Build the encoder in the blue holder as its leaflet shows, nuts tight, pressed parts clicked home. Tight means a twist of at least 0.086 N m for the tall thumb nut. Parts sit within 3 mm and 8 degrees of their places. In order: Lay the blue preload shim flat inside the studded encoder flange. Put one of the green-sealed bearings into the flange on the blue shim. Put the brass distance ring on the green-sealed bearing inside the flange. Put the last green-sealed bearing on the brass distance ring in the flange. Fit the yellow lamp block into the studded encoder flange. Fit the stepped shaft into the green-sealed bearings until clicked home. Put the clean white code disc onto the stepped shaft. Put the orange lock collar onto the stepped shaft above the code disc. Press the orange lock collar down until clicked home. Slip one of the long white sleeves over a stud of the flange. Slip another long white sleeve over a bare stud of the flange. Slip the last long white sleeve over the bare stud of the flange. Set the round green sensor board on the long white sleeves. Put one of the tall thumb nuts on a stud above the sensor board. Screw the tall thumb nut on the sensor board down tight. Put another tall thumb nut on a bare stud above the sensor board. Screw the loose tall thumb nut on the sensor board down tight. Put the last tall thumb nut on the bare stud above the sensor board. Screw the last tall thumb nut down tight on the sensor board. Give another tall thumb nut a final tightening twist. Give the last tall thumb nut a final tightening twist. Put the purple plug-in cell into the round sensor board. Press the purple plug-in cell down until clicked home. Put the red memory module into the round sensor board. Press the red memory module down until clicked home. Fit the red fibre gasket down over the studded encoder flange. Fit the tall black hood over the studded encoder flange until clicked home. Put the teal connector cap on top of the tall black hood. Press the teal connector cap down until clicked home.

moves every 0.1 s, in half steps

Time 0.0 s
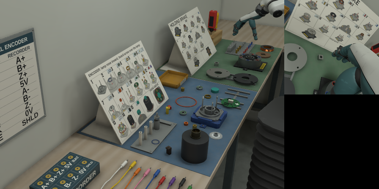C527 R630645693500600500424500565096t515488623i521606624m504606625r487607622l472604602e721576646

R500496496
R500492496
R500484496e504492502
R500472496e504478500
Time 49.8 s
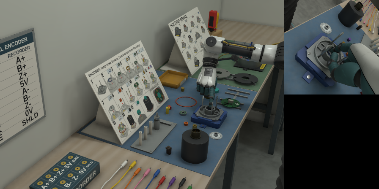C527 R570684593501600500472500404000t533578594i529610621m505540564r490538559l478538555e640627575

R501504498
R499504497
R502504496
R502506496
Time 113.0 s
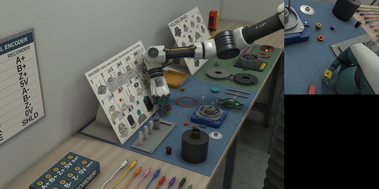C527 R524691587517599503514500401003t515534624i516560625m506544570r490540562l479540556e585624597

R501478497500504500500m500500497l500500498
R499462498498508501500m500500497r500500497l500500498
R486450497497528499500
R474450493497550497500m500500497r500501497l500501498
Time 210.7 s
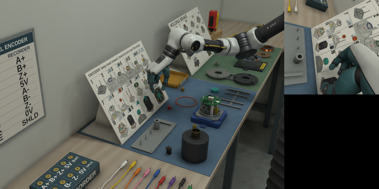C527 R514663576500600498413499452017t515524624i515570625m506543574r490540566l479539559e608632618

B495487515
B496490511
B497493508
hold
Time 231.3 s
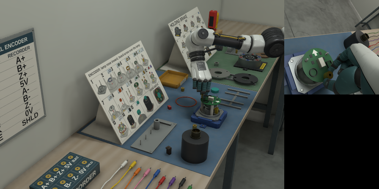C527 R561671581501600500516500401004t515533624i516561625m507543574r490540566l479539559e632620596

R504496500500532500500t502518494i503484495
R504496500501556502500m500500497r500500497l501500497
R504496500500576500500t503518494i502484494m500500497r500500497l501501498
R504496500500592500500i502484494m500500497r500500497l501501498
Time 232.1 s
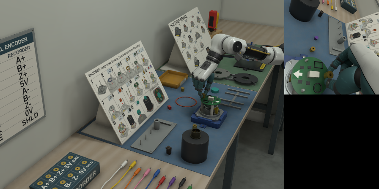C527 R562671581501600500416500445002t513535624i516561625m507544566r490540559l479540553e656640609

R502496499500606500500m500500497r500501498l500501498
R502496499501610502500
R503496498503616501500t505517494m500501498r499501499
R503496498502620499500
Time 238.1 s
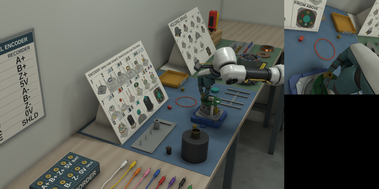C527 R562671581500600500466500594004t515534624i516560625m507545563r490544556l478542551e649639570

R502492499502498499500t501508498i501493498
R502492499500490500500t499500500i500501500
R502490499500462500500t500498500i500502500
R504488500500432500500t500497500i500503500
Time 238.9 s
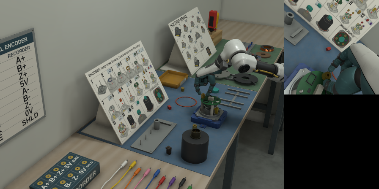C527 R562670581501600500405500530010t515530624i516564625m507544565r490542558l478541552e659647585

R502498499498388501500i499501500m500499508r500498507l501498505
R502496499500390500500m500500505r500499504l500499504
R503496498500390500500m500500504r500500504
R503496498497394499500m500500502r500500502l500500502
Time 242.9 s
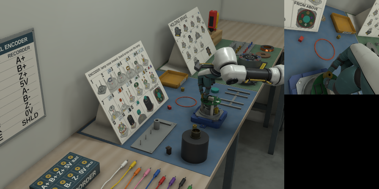C527 R562671581500600500466500594004t516534624i516560625m506545563r490543556l478541551e649639570

R502496499
R502494499t500503499i500497499
R502492499500496500500t500501500i499500500
R502490499500474500500t500498500i500502500
R502490499500444500500t500498500i500503500
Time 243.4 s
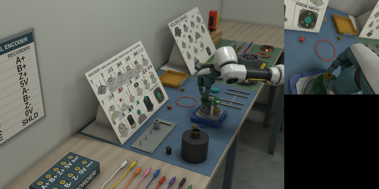C527 R562671581500600500460500592007t515532625i515562625m506545563r490543556l478541551e650640570

R504492500500416500500i500502500
R504494502500400500500t500499500
R503496501500390500500t500498500m500499503r500499502l500499501
R502496499500388500500m500499504r500499504l500499503
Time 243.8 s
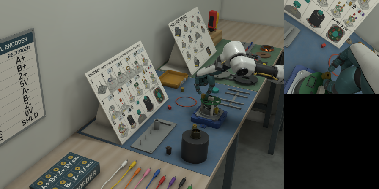C527 R562670581501600500411500546009t515530624i515564625m506545563r490542556l478541551e659647583

R502496499498390501500m500499507r500497505l500498506
R502496499498390501500m500500505r500499506
R503496498498390501500i500501500m500501504
R502496496497392499500m500500502r500501503l500500503
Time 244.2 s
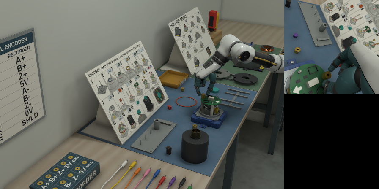C527 R562670581500600501405500470010t515529624i515564625m507544570r490540563l478539557e660645603

R502498499499394498500m500500502r500500502l501500502
R500496500499396498500m500500502r500500502
R499496498497398499500m500500502l501500501
R501496497497400499500r500500501l500500501
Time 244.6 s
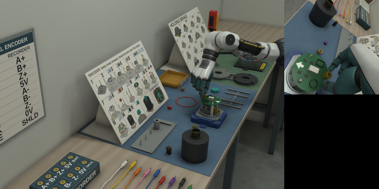C527 R562670581500600501450501413011t515529624i516565625m507544572r490540565l479539559e649635610

R502498499499402498500m500500501
R502500499500412500500m500499501
R502502496500424500500
R505500497500452500500
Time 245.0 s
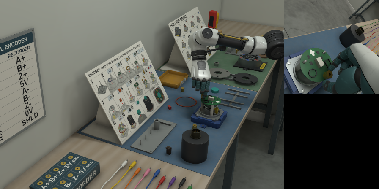C527 R561671581500600500511500401010t515529624i516565625m507543574r490540566l479539560e634622598

hold
R505496501
R504496500500500500500
hold
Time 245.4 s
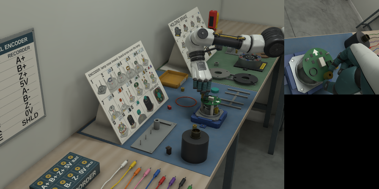C527 R562671581500600500520500402010t515529624i516565625m507543574r490540566l479539560e632620596

hold
Rt500505500i500497500
R503496498501502502500
R504496500501504502500t500505500i500497500
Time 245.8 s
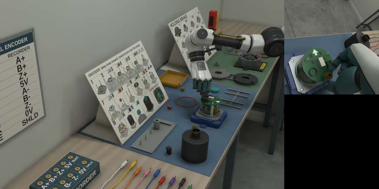C527 R561671580500600500519500402007t515532625i516563625m507543574r490540566l479539560e632620596

R504496500500508500500t500500499i500497501
R504496500500520500500t500499500i500496501
R503496501500536500500t500501500i500499500
R503498501500560500500t501508498i501494497l500500499
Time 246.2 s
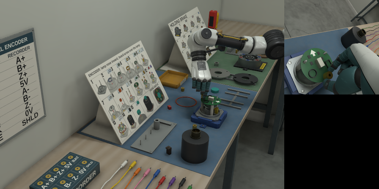C527 R561671581500600500505500400006t515532625i515562626m507543574r490540566l479539560e636624600

R503496501500580500500t501515496i502488495m500500497r500500497l501500497
R504496500499594503500t502518494i503483494
R504496500499598503500m500500497r500500497l501501497
R505496497498600501500m500500497r500500497l501500497
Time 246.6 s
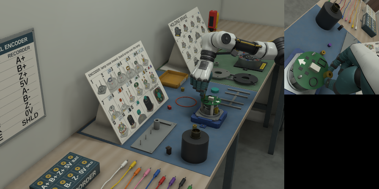C527 R561671581500600501445500416002t514535624i516561625m507543571r490540563l479539557e651636610

R503496498500600500500t503515495i502483494m500500497l500500498
R503496498500604500500m500500497r500500497l500500498
R503496498500608500500t504515495m500500497r500500497l500500498
R503496498500610500500
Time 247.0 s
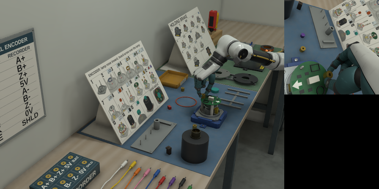C527 R562671581500600499403500475002t514535624i516561625m507543567r491540559l479540554e660645603

R503496498502616499500i502484494m500500497r499501498l500501498
R501496497502620499500
R502496496502624499500
R502496496503620498500t503516494m500501498r500501499l500501499
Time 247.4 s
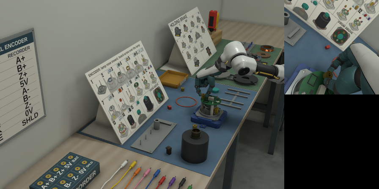C527 R562671581500600499411500546003t515534624i516560625m507543565r490541558l479540552e658647581

R501496497503608498500
R502494499502590499500
R503494498502554499500t504517494i502486495m500501499r500501499
hold
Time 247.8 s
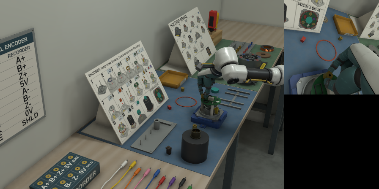C527 R562671581499600500464500593004t514534624i516560625m507545563r490542557l478541551e649640570

hold
Rt504512496i502491497r500501499l500501500
Rt503508498i501495499
Rm500500501r500501500
R502494499500502500500
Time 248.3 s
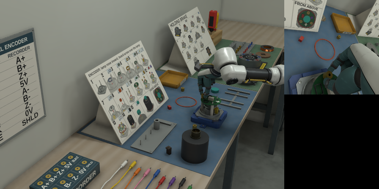C527 R562671580500600500466500594005t515534624i516561625m507545562r490543556l478542551e649639569

Rr500500501l501499500
R499496498
hold
R502494499i501493498
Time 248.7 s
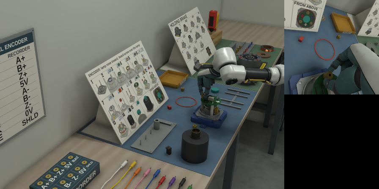C527 R562671580500600500467500594005t515534624i516561626m507545563r490543557l479541551e648639569

Rt503511497i501491497
Rt503512496i501489496r499500499
R502494499500498500500t501506498i500495498
R502492499500494500500t500499500i500501500r501500500
R502490499500476500500t500498500i500503500r501500500
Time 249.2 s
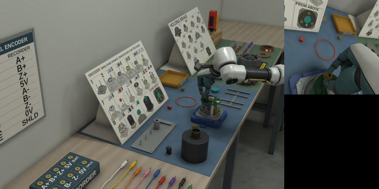C527 R561671580500600500463500593006t515532624i515562625m507545563r490543556l478541551e649639569

R502488499500448500500t500496500i500504500
R504492500500420500500
R505494501500400500500m500500501r500500501l500500501
R503496501500392500500m500499505r499500503l500499501
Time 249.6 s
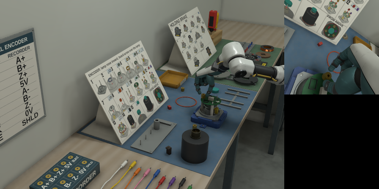C527 R562670581501600500417500556011t515529624i515565625m507545564r491543557l478541551e656646578

R502496499500390500500m499500506r499499504l500498505
R502498499498390501500m499499507r500496504l500499504
R502498499498388501500r500498504l500499503
R502496499498390501500m500499504r500500502l500500502
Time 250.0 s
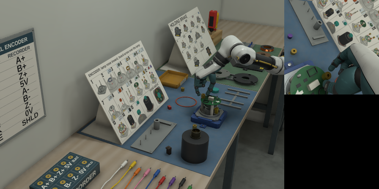C527 R561670581500600501402500481011t515529624i516566625m506544571r490540562l478539556e660646598

R502496496497392499500m500500502r500500502
R503498498499394498500m500500502r500500502l501500502
R502496499499396498500r500500502
R500496500497398499500r500500502l501500502
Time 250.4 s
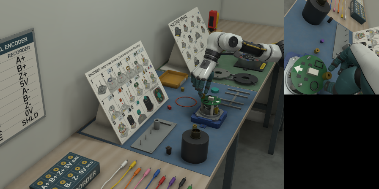C527 R562670581500600501442501419011t515529624i516566625m506544573r490540564l479539558e653638610

R500496500497398499500m500500501r500500502l500500502
R501498497499400498500
R502500496500412500500
R502502496500424500500
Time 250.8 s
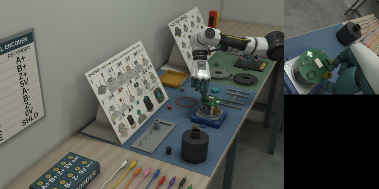C527 R561671581500600500498500400011t515529624i516566625m506543574r490540566l478539560e637626601

R503500498500450500500
hold
hold
R505496501
